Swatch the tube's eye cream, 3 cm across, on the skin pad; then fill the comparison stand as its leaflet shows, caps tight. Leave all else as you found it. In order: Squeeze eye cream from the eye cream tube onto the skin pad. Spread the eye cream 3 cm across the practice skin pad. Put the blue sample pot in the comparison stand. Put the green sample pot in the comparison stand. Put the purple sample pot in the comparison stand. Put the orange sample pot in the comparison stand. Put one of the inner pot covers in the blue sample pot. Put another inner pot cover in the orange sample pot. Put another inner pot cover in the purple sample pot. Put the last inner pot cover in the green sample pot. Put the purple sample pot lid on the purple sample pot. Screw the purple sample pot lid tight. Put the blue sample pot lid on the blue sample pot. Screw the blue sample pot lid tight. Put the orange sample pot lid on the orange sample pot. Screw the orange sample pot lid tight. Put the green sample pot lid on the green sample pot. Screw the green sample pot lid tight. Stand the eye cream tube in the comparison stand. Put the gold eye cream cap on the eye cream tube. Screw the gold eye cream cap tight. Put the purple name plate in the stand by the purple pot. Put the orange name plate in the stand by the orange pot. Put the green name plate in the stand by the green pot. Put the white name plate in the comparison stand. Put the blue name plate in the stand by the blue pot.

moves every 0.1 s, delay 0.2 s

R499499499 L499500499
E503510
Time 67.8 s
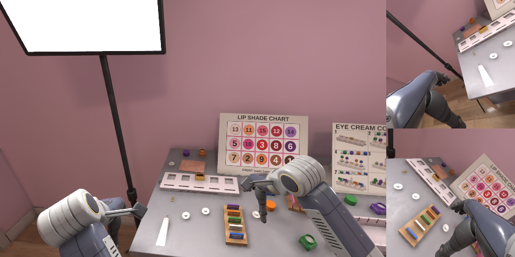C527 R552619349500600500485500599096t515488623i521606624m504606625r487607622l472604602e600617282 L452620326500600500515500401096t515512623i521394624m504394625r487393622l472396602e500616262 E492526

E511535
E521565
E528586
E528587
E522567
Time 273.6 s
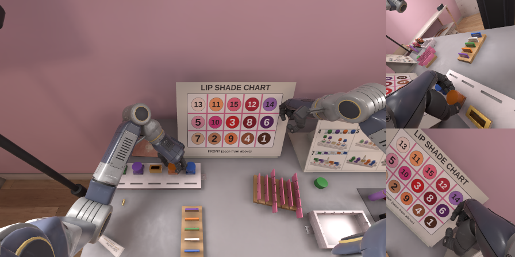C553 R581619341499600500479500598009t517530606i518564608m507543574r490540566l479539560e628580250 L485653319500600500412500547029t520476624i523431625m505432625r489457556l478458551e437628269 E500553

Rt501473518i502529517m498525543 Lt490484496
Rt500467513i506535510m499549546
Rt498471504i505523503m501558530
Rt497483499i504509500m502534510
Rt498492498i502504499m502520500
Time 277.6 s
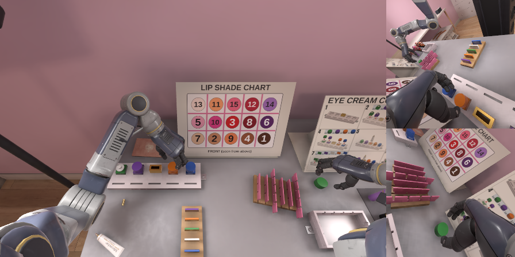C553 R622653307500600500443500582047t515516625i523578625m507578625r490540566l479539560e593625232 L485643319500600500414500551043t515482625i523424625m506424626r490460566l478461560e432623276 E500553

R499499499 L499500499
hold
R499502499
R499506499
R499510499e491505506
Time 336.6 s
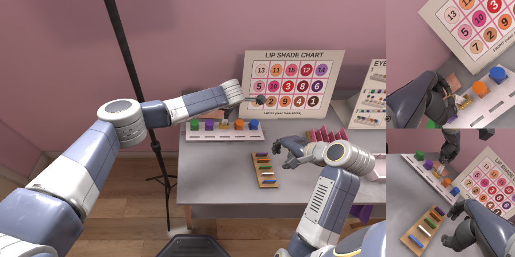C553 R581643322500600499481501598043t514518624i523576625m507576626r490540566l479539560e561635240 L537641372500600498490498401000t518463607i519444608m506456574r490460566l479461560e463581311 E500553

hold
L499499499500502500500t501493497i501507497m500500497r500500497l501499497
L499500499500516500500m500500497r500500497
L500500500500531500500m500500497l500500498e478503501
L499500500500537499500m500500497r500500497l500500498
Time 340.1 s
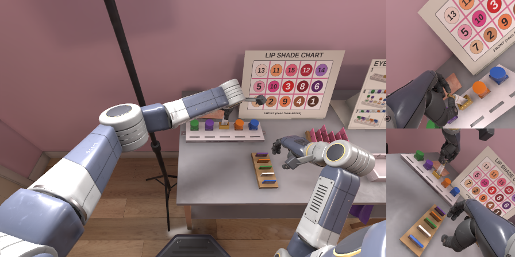C553 R581643322500600499481501598043t514518624i523576625m507576626r490540566l479539560e561635240 L537641372500600498490498401001t518464606i519441608m506456574r491460566l479461559e464584310 E500553

Li500503500
Lt500500498i500502498r500500499l500500499
Lt501495498i501503497m500500497r500500497l501500497
hold
L499499499500506500500t500497499i500502499m500500497r500500497
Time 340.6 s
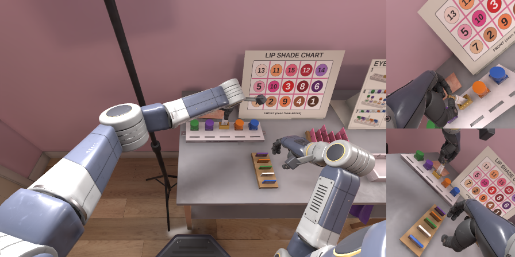C553 R581643322500600499481501598043t514518624i523576625m507576626r490540566l479539560e561635240 L537641372500600498490498401001t517466606i519445607m506457574r491460566l478461560e464584310 E500553

L500500500500521500500i500503499m500500497r500500497l501500497
L500500500500533499500m500500497
L499499500500537498500t500496499i501504499m500500497r500500497
L499500500500538499500i501504498m500500497r499500497l500500498
L499500500500537499500t500495498i501505497m500500497e495499501
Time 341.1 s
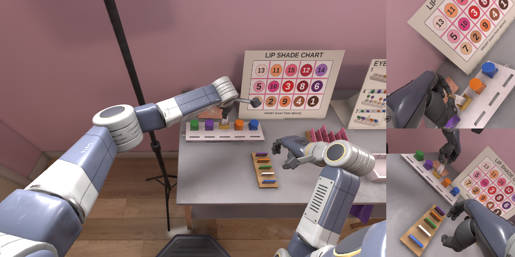C553 R581643322500600499481501598043t514518624i523576625m507576626r490540566l479539560e561635240 L537642372499600498456497410000t518465606i519445607m506456569r491460561l480461555e456586310 E500553

L500500500500535499500t500494498i501506497m500500497r500499497l500499498
L500499500501535499500t500493497m500500497r500499498
L500499499500534499500i501507497m500499498
L500499499500522499500t500492497i501508496m500499498r499499499l500499499
L499500499501509499500t500494497i501506496r500499499
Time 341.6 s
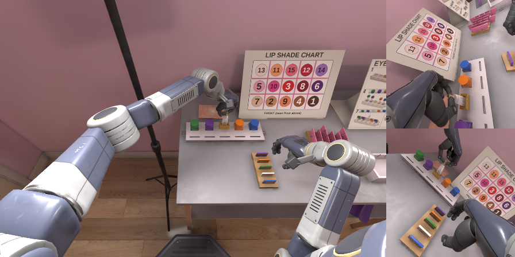C553 R581643322500600499481501598043t514518624i523576625m507576626r490540566l479539560e561635240 L538641373499600498409499458000t518464606i519445608m506456564r490460558l479460553e461585310 E500553

L498500499t500498499i501502499m500501500
L498499499500499500500t500501500i500499500m500501501r500501501l500501501
L498499499500497500500t500502500i500498500r500501501
L499499499500495500500t499500500i500500499
L498500499500484501500t500501500i500499500e488500502
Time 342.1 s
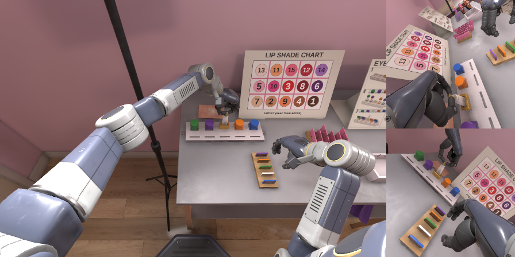C553 R581643322500600499481501598043t514518624i523576625m507576626r490540566l479539560e561635240 L538641373500600498405500470000t518465606i519444608m506456564r490460558l479460552e462585310 E500553

L498499498500472501500t500504500i500496500
L498499497500466501500t500505500e486507498
L499499498500464500500t500503500i499495500m500500502r500500501l501500501
L499499499500463500500t500499500m500500506r500500503l500500503
L499499498500463501500m500500506r500501504l500500503
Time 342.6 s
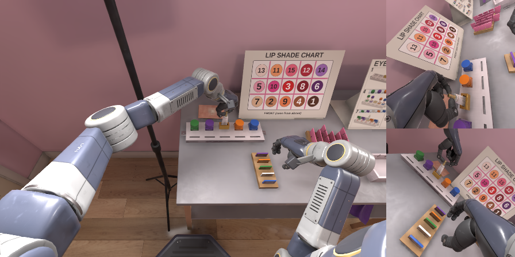C553 R581643322500600499481501598043t514518624i523576625m507576626r490540566l479539560e561635240 L538642372499600498426498432006t518470606i519440608m506456564r490460558l478460553e455587310 E500553

L499499498500463501500m500500506
L499499498500463501500m500500505r500499504l500500502e524493499
L499499498500473501500m500500502r500499504
Lm500500502l500500502
L499499499500498500500
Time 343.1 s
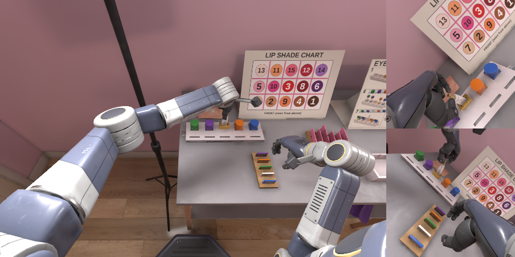C553 R581643322500600499481501598043t514518624i523576625m507576626r490540566l479539560e561635240 L537641372500600498485498401006t518468606i518438608m506457573r491460563l478460557e464585310 E500553

Ll500500502
Lt500499500i500501500l501501502
Lt500498500i500502499l501500501
L499499499t500500501i500501500
Lt500496500i501505500
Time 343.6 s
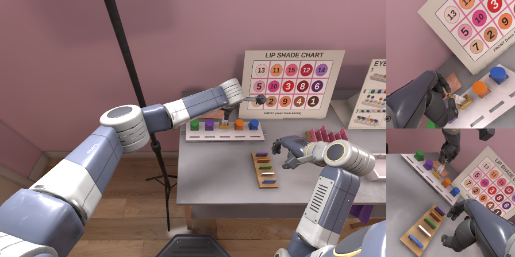C553 R581643322500600499481501598043t514518624i523576625m507576626r490540566l479539560e561635240 L537641372500600498490498401005t518468606i518438608m506457574r490460566l479461559e464585310 E500553

hold
Li501505500
Lt499501500i500505500
Lt499503500i500505500
Lt500500499i500502499
